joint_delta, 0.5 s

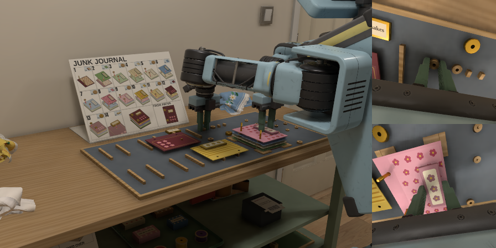R joints 123 10 -100 104 91 -80 -86, 413 22 63, 0 0 -100, 0 -100 0, 33. L joints 121 21 -105 70 -84 76 -132, 612 138 25, 0 0 -100, -1 -100 0, 18. Torso joints 373. Base. Camera -486 1040 514, 76 -57 -32, -59 -81 3

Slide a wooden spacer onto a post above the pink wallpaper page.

R499500499500499500500515 L500500500500500500500482 B500500500
